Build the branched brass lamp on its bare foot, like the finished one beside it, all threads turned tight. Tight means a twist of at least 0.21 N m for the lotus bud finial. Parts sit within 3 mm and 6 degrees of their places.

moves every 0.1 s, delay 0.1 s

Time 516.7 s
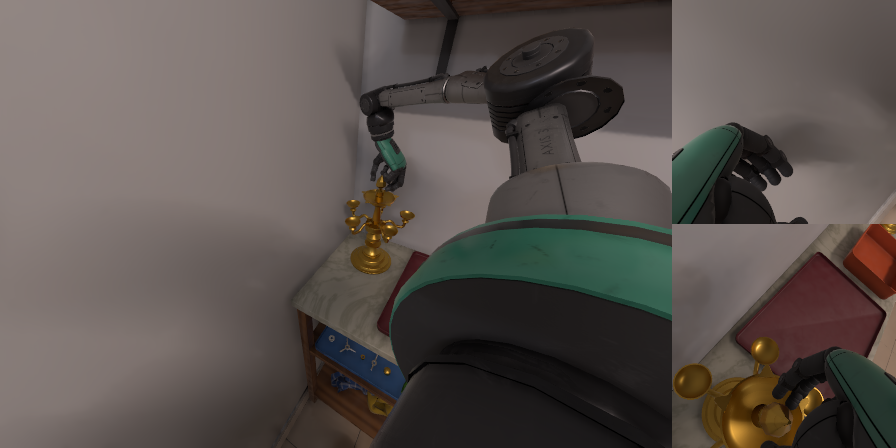C535 R535573408473594522586534462041t515519624i524575625m506574625r490541558l478540553e561508331 L415658232500600494569496427039t515480624i521426625m504426626r488425622l472424609e481598150 E454534

R500500500500498500500r500500503
R501500500500484500500r500500502l500500502
R502500501500467500500r500500502l500500502
R502499503500454500500r500500502
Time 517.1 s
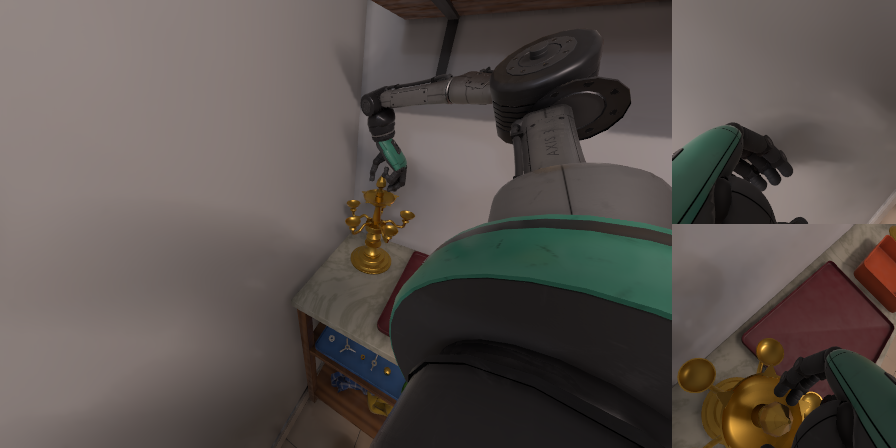C535 R535573408469594517591534476045t515517624i523577626m507576625r490540563l478540557e563508331 L415658232500600494569496427039t515480624i521426625m504426626r488425622l472424609e481598150 E454534

R501499503499446500500r500500502l500500502e524507491
R500499503499443500500r500500502
R499500503500443500500l501500501
R498501503500442500500
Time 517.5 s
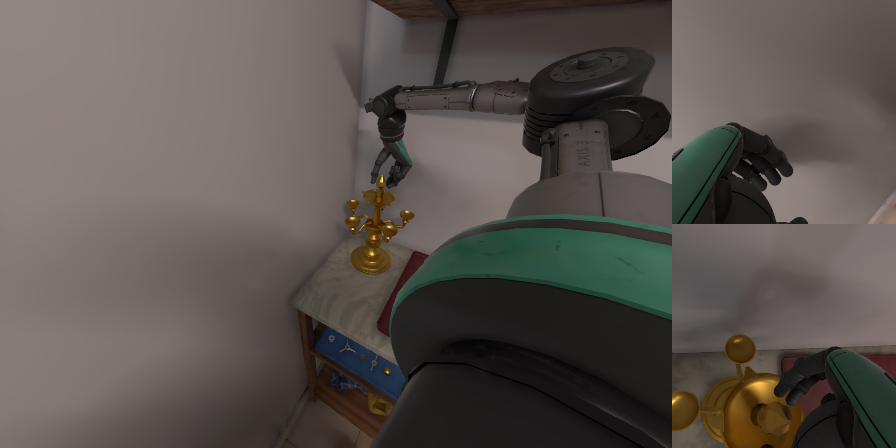C535 R535572409466593490581535547045t515517624i523577626m507576625r490540566l478540559e572511327 L415658232500600494569496427039t515480624i521426625m504426626r488425622l472424609e481598150 E454534

R498500503500442500500e515519498
R498500503500443500500
R497500502500442500500
R496501502500442500500
